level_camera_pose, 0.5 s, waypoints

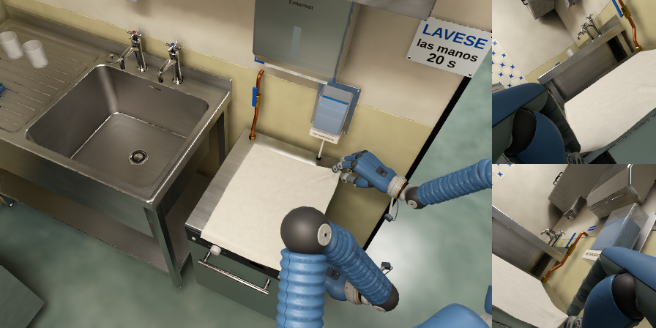R 407 1301 947, -53 71 47, -53 -71 47, 0, tips 26 61 196, 30 88 199, 11 71 108, -18 66 99. L 224 1307 524, -32 93 20, 79 38 -49, 0, tips 27 -61 197, 30 -89 198, 11 -71 109, -18 -65 99. Camera 1335, 2 80 60, 100 -2 0
R602825487447571547447429547000t500500500i500500500m500500500r500500500 L556827381468593520579538451000t500500500i500500500m500500500r500500500

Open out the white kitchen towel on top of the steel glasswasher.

R602825487447571547447429547006t500490502i499508501m500499511r500499508 L556827381468593520579538451004t500508502i499493502m499501511r500501506
